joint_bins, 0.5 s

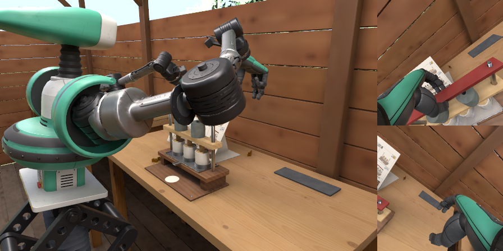R joints 131 66 -97 110 -95 81 -136, 510 -260 387, 0 0 -100, 100 -1 0, 60, tips 15 9 124, 23 84 125, 6 84 125, -10 40 66, -21 39 59. L joints 93 32 -69 113 53 -99 71, 505 36 302, 6 1 -100, -100 0 -6, 26, tips 15 -23 125, 24 -64 126, 7 -65 126, -10 -43 56, -22 -42 51. Torso joints 236. Base. Camera -154 -842 553, 57 77 -28, 80 -60 -3

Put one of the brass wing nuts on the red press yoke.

128 128 128 128 128 128 128 159 128 128 128 128 128 128 128 128 128 128 128 128 128 128 128 128 128 128 128 128 128 128 111 128 133 128 128 120 128 128 121 128 128 130 132 128 129 132 128 128 128 128
